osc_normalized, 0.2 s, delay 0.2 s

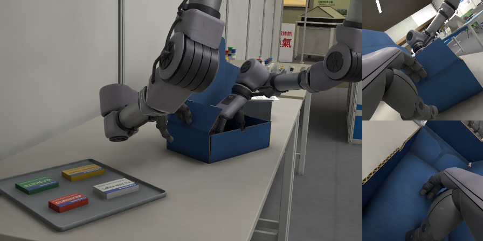R 328 -19 836, 0 1 -100, -13 99 1, 70, tips 16 3 124, 24 88 125, 5 88 124, -15 89 122, -37 89 109. L 286 179 906, 15 -56 -81, -21 78 -58, 57, tips 15 -10 125, 24 -82 125, 5 -83 125, -14 -84 122, -36 -84 110. Base. Camera -808 824 1242, 83 -50 -24, -51 -86 3

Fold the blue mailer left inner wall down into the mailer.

[0.000, 0.000, 0.000, 0.000, 0.000, 0.000, -0.42, 0.000, 0.000, 0.000, 0.000, 0.000, 0.000, 0.000, 0.000, 0.000, 0.000, 0.000, 0.000, 0.000, 0.000, 0.000, 0.032, -0.112, -0.025, 0.179, 0.044, -0.004, -0.24, 0.000, 0.007, -0.001, 0.000, -0.024, 0.002, 0.000, 0.000, 0.000, 0.000, 0.000, 0.000, 0.000, 0.000, 0.000, 0.000, 0.000, 0.000]
